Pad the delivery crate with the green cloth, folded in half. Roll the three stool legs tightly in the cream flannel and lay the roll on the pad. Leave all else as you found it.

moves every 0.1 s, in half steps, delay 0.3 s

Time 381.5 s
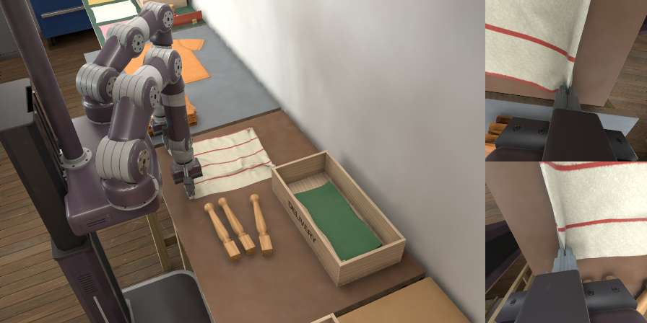C541 R436779525500600500593500536013e435652522 L410778592500600500407500463011e419654608

R483498493 L486498492
R486496492500500500522 L486496492
R486490492 L486492492
R486484492 L486486492500500500503
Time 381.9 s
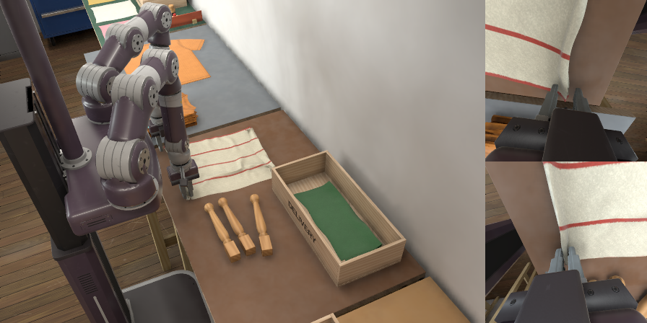C541 R433779524500600500593500536024e432651522 L407778590500600500407500464032e417655609

R491470495 L490472494
R500458496500500500503 L497458497
R512448492 L504446500
R524446483500500500509 L510444502e496438471
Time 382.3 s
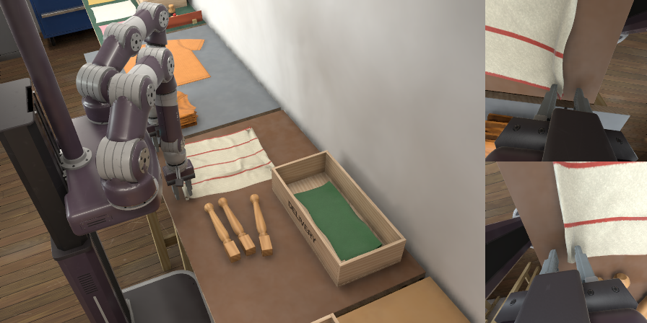C541 R430776523500600500593500536035e430648521 L404776589500600500407499464035e414652609

R540458464 L508458501e495450474
R557476443500498500511 L504474500e495470485
R566488429 L504484500e497484492
R571494422498498499511 L504490500e500490494
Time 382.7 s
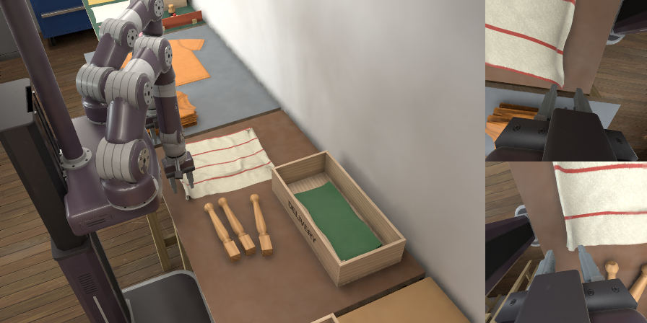C541 R434766521500600501593500536047e434637515 L405766590500600500407500464035e413640604

R574496421 L504492500e500492496
R574496421498500499511 L503492499e500492496
R572496419 L503492499e500492496
R571496418499498497510 L503492499e500492496
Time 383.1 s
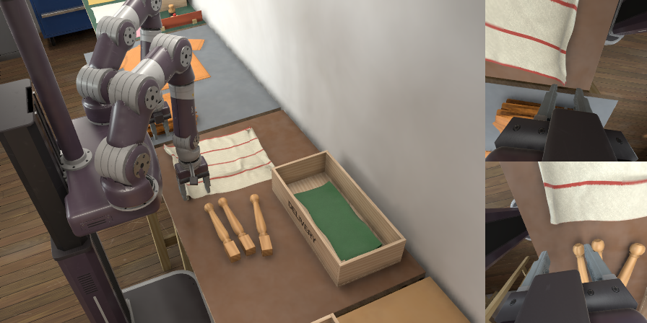C541 R448763506499600500593501538069e452635505 L406763590500600500407499464035e413637603

R572496419 L503492499e500492496
R568496425 L503492499e500492496
R542496452 Le501496498
hold
